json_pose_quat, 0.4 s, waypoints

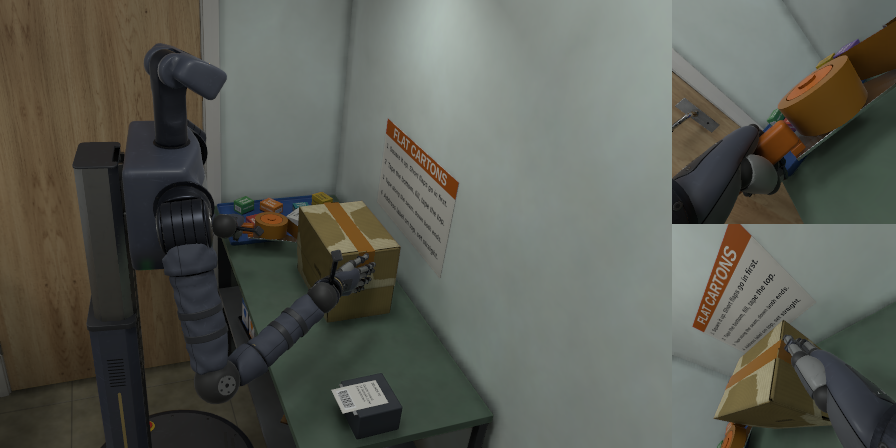R 462 9 225, -10 99 -13, 97 6 -24, 29, tips 56 104 74, 27 143 97, 5 151 105, -18 145 98, -40 125 83. L 237 436 44, 6 35 -94, -27 -90 -35, 0, tips 15 -57 112, 20 -39 78, 5 -35 76, -8 -29 73, -19 -29 73. Base. Camera 71 -1348 1153, 23 83 -50, 97 -22 8
{"right": {"position": [0.462, 0.009, 0.225], "rotation": [0.539, -0.568, -0.490, -0.381], "gripper": 0.029, "thumb": [0.056, 0.104, 0.074], "index": [0.027, 0.143, 0.097], "middle": [0.005, 0.151, 0.105], "ring": [-0.018, 0.145, 0.098], "little": [-0.040, 0.125, 0.083]}, "left": {"position": [0.237, 0.436, 0.044], "rotation": [0.179, -0.974, 0.140, -0.004], "gripper": 0.000, "thumb": [0.015, -0.057, 0.112], "index": [0.020, -0.039, 0.078], "middle": [0.005, -0.035, 0.076], "ring": [-0.008, -0.029, 0.073], "little": [-0.019, -0.029, 0.073]}, "base": [0.000, 0.000, 0.000]}

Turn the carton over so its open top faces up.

{"right": {"position": [0.453, 0.019, 0.200], "rotation": [0.557, -0.561, -0.447, -0.419], "thumb": [0.057, 0.104, 0.074], "middle": [0.005, 0.155, 0.101], "ring": [-0.018, 0.144, 0.098]}, "left": {"position": [0.174, 0.403, 0.024], "rotation": [0.195, -0.976, 0.099, -0.017], "thumb": [0.014, -0.075, 0.100], "index": [0.020, -0.036, 0.071], "middle": [0.006, -0.033, 0.072], "ring": [-0.008, -0.029, 0.069], "little": [-0.016, -0.028, 0.069]}}
